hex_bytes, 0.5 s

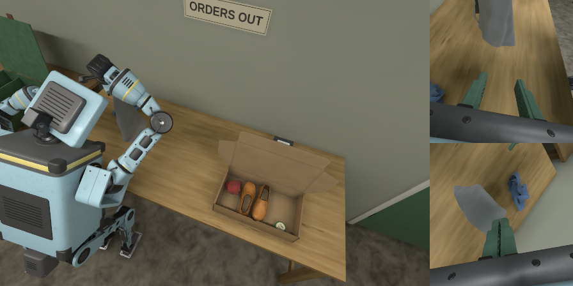R -455 670 800, -20 90 40, -50 -44 74, 2. L -664 874 846, 79 57 -22, -35 13 -93, 44. Base. Camera 1071, 5 79 61, 100 -6 0

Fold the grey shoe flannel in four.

7E482F81F83C6F84B9FEE80080080080080080098D800800800
